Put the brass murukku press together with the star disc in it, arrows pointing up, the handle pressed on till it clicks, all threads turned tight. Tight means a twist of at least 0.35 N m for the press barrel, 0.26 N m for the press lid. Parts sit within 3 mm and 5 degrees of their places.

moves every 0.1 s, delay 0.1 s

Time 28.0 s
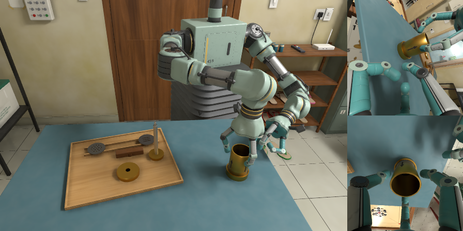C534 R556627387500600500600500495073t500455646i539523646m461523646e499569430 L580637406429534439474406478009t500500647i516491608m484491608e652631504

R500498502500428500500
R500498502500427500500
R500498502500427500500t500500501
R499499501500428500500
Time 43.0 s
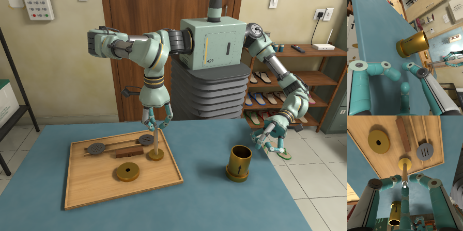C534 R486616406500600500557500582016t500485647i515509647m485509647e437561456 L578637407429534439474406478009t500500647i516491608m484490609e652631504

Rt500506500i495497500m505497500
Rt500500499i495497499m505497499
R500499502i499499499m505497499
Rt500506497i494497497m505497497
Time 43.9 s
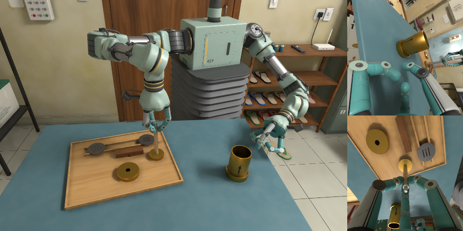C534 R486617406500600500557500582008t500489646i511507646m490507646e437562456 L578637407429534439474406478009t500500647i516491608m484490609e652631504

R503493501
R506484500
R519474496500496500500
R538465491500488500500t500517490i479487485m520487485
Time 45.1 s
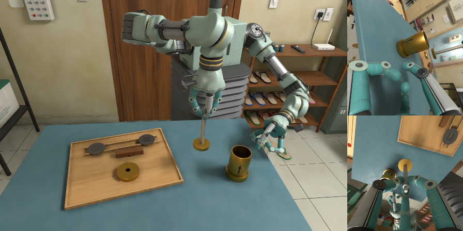C534 R535592392500600501481499598007t500490646i511507646m490506646e482542439 L578637407429534439474406478009t500500647i516491608m484490609e652631504

R569486484499462500500
R553495488499467500500
R533500493499476500500
R516501497499486499500
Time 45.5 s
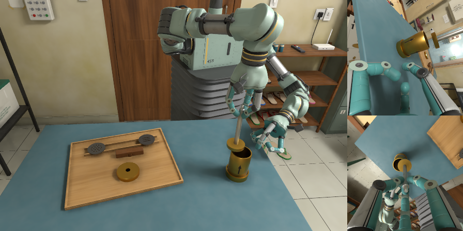C534 R555590387499600500444499583007t500490646i511507646m490506646e506541437 L579637407429534439474406478009t500500647i516491608m484490609e652631504

hold
hold
R499498502
hold
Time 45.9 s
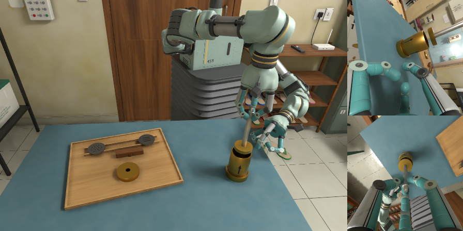C534 R556590386500600500440500580007t500490646i511507646m490506646e507542437 L578637407429534439474406478009t500500647i516491608m484490609e652631504

hold
hold
hold
R498498503
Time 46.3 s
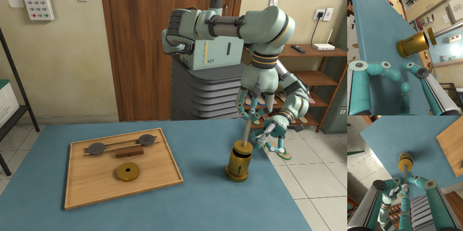C534 R556590386500600500440500580007t500490646i511507646m490506646e507542437 L579637407429534439474406478009t500500647i516491608m484490609e652631504

hold
Rm524484481
hold
hold
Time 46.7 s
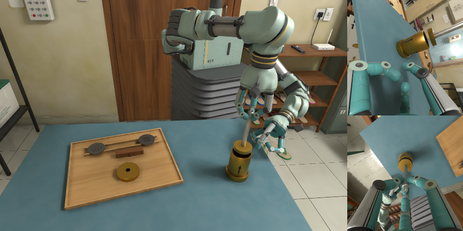C534 R556591386500600500440500580007t500490646i511507646m490506646e507542437 L578637407429534439474406478009t500500647i516491608m484490609e652631504

R499503502
R498508502
R498516502
R499521502
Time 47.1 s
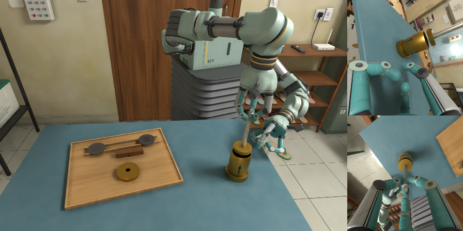C534 R556592386500600500440500580007t500490646i511506646m490506646e505543436 L578637407429534439474406478009t500500647i516491608m484490609e652631504

R499532502
R500541502
R499547502
R500547502
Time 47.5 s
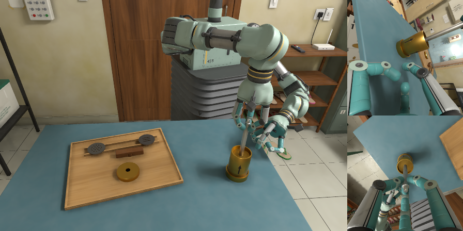C534 R555604386500600500440500580007t500490646i511506646m490506646e502550434 L578637407429534439474406478009t500500647i516491608m484490609e652631504

R499537502500500500500
R500524502
R500510503
hold
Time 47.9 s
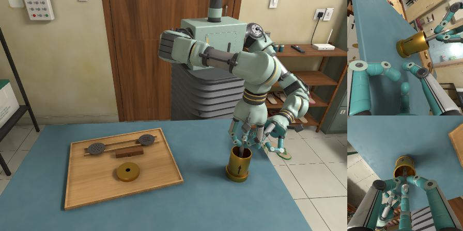C534 R555617386500600500440500580007t500490646i511506646m490506646e501557432 L578637407429534439474406478009t500500647i516491608m484490609e652631504

hold
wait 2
R500500501t500511495i486491492m513491492
Rt500501500i499500500m501500500
Rt500499500i501501500m499501500
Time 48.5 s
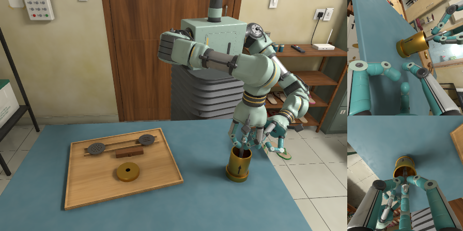C534 R556617387500600500440500580009t500488647i512507647m489507647e501557432 L578637407429534439474406478009t500500647i516491608m484490609e652631504

R499500502t500498500i502501500m498501500
Rt500497499i503501499m497501499
Rt500492499i507504499m493504499
Rt500490499i507504500m493504500
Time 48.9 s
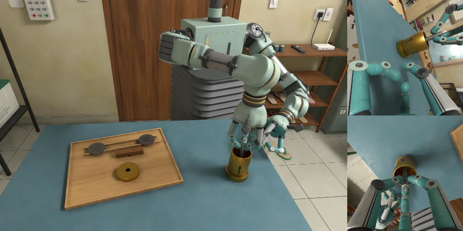C534 R555618387500600500440500580016t500485646i515508646m486508646e500557432 L578637407429534439474406478009t500500647i516491608m484490609e652631504

Rt500493500i505503500
hold
hold
R500492501t500491500i508504500m492505500
R500483501t500483500i515508500m485509500
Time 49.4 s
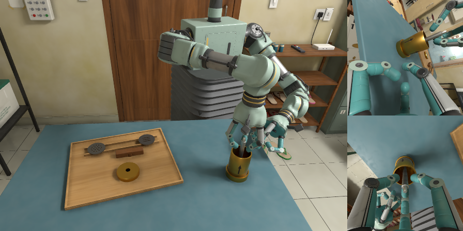C534 R555617387500600500440500580031t500476646i520512646m480512647e500557432 L578637407429534439474406478009t500500647i516491608m484490609e652631504

R498471501500497500500t500476500i521512500m479512500
R495462502500493500500t500477500i521512500m479512500
R482464501500486500500
R463476501500481500500i508505500
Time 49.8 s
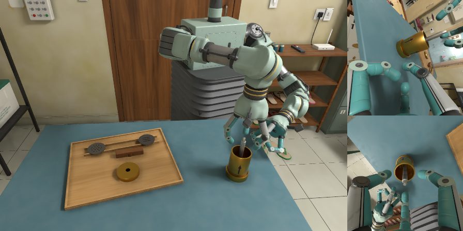C534 R554607386500600500435500576083t500449647i543524647m458525647e500550434 L578637407429534439474406478009t500500647i516491608m484490609e652631504

R443492500500477500500
R430506500500475500500m498501500
R424515500500474500500
R422521500500474500500
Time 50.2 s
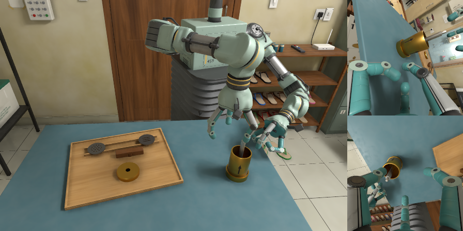C534 R536606386500600500418500558089t500447646i546526647m454527647e482549436 L578637407429534439474406478009t500500647i516491608m484490609e652631504

R423524500500474500500
R424526500500474501500
R425527500500474501500
R425528500500475501500
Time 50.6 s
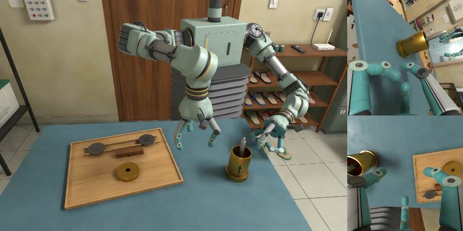C534 R507616385500600500404500527090t500447647i546526647m454527647e462554441 L578637407429534439474406478009t500500647i516491608m484490609e652631504

R426530500500475500500
R426531500500474500500
R428532500500474500500
R430532500500474501500
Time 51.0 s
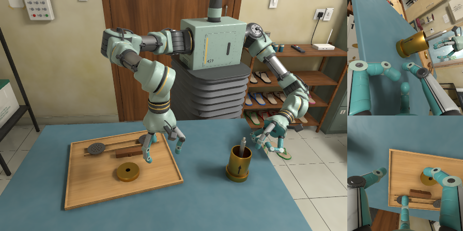C534 R482627385501600500400501497090t500447647i546526647m454527647e448561447 L578637407429534439474406478009t500500647i516491608m484490609e652631504

R440530500500476501500
R454525501500479501500
R471517501500485500500
hold
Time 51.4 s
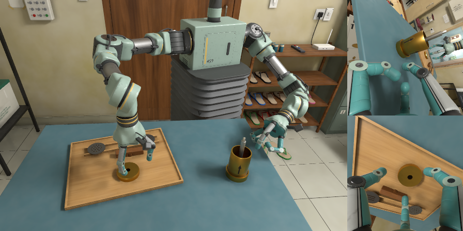C534 R464636385500600500404500472090t500447647i546526647m454527647e442566451 L578637407429534439474406478009t500500647i516491608m484490609e652631504

hold
hold
hold
hold
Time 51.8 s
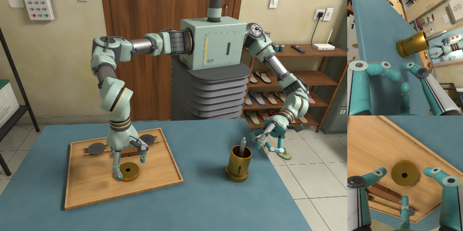C534 R463637384500600500405500470090t500447647i546526647m454527647e441567451 L578637407429534439474406478009t500500647i516491608m484490609e652631504

hold
hold
R502498501
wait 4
R502508501
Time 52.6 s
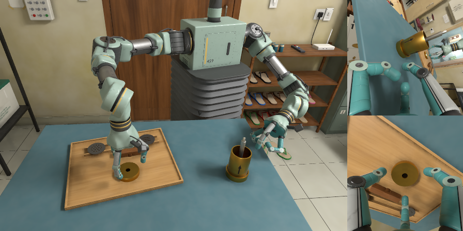C534 R463637384500600500405500470090t500447647i546526647m454527647e441567451 L578637407429534439474406478009t500500647i516491608m484490609e652631504

R503518500t500504500i496498500m504498500
R502522500t500505500m504497500
R501519500t500505500i496497500m504497500
R501511501t500505500i496497500m504497500
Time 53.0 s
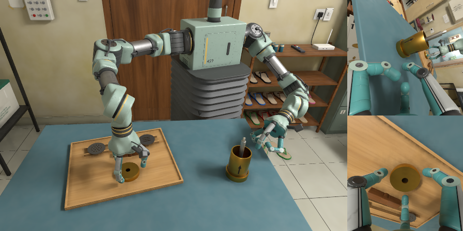C534 R464644384500600501405500470082t500451647i542525647m457525647e442570450 L578637407429534439474406478009t500500647i516491608m484490609e652631504

Rt500505500i496497500m504498500
Rt500505500i496498500m504498500
Rt500505500i495498500m504498500
Rt500499500i495498500m500500499
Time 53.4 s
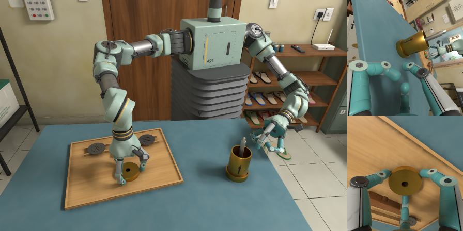C534 R464645384500600500405500470073t500455647i537522647m460523646e442570450 L578637407429534439474406478009t500500647i516491608m484490609e652631504

Rt500499500i496498500m499500500
Rt500513498i486491497m516491497
Rt500526493i471483489m532482490
Rt500536487i460477479m542476480
Rt500534487
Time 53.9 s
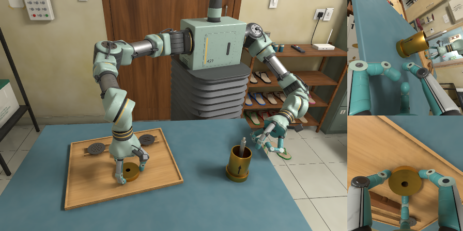C534 R464645384500600500405500470069t500458646i536520646m462522646e442570450 L578637407429534439474406478009t500500647i516491608m484490609e652631504

hold
Rt500532488m540475480
R501492501i460478479
R504482501
R515469502499496500500
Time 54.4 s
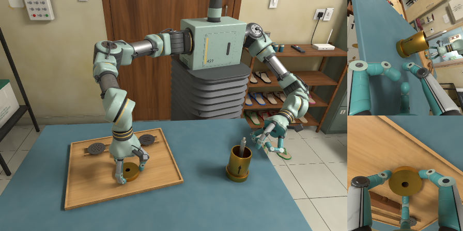C534 R464644384500600500405500470068t500459646i535520646m462523646e442570450 L578637407429534439474406478009t500500647i516491608m484490609e652631504

R532458503500491500500
R549452503500484500500
R562452503500478501500
R569456503500474501500
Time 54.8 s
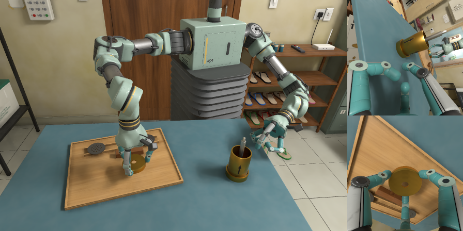C534 R478630384500600500410500456068t500459646i535521646m462523646e447563448 L578637407429534439474406478009t500500647i516491608m484490609e652631504

R573460503500472500500
R574463503500472500500
R575465504500472500500
R576467504500472500500
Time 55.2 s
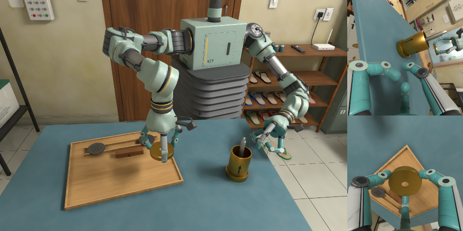C534 R499619384500600500427500432068t500459646i535521646m462523646e460554442 L578637407429534439474406478009t500500647i516491608m484490609e652631504

R578469504500471499500
R578471504500471499500
R578473504500471500500
R578476504500472500500
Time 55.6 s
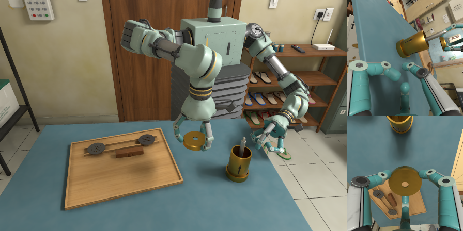C534 R528608385500600500457500410068t500459646i535521646m462523646e479548437 L578637407429534439474406478009t500500647i516491608m484490609e652631504

R578480504500472500500
R568487504500474500500i460479480
R553495503500477500500
R533500503499483499500
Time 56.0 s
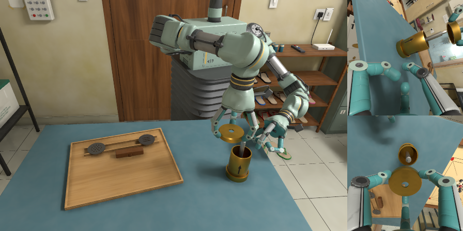C534 R552604386499600501487501401068t500459646i535521646m462523646e501546435 L579637407429534439474406478009t500500647i516491608m484490609e652631504

hold
R504500502
hold
R499499501500500500500
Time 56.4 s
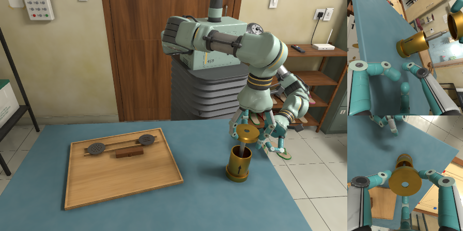C534 R556605386500600500495500400068t500459646i535521646m462523646e504547435 L578637407429534439474406478009t500500647i516491608m484490609e652631504

hold
hold
R500498502
hold
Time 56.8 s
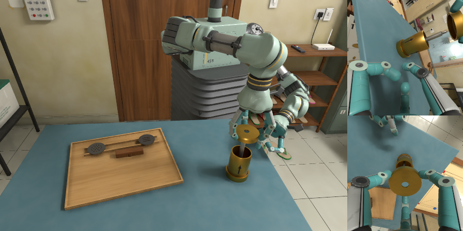C534 R556605386500600500495500400068t500459646i535521646m462523646e504547435 L578637407429534439474406478009t500500647i516491608m484490609e652631504

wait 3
R499498502
hold
hold
R499498502
hold
R499498502
hold
R499502503500500501500
R500508504t500532489i459479480
R500516505500500502500
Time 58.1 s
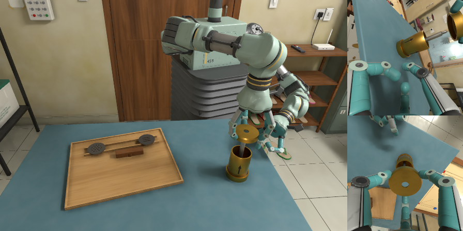C534 R556606386499600500495500400068t500459646i535521646m462523646e504547435 L578637407429534439474406478009t500500647i516491608m484490609e652631504

R500521504
R500522503
R500521502
R500521502
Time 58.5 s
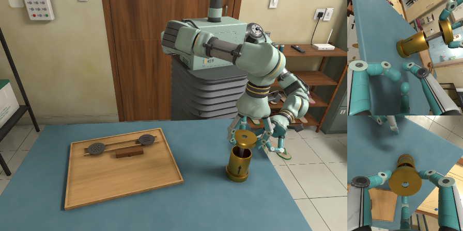C534 R556614387498600500495500400068t500459646i535522646m461522646e503551433 L578637407429534439474406478009t500500647i516491608m484490609e652631504

R500524502
R500525502i460477480m542477480
R500522501
R500515501500508500500
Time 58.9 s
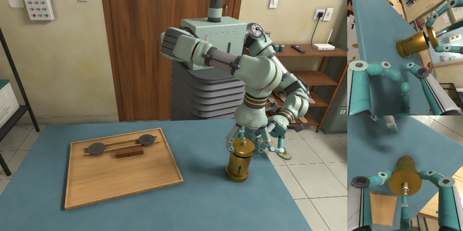C534 R556621387498600500495500400068t500459646i534522646m461522646e503556432 L578637407429534439474406478009t500500647i516491608m484490609e652631504

R500507501500521500500
R500502501500539500500
R500500500500555500500
R500500500500566500500
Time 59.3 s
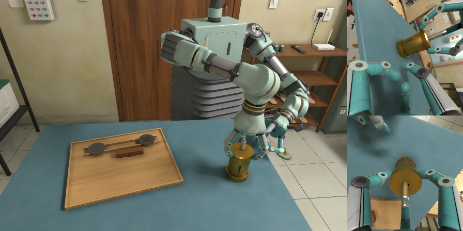C534 R556624387499600501460500409068t500459646i535521646m462523646e503558432 L578637407429534439474406478009t500500647i516491608m484490609e652631504

R499500500500571500500
R499500500500573500500
R499500499500574500500
R498500499500574500500
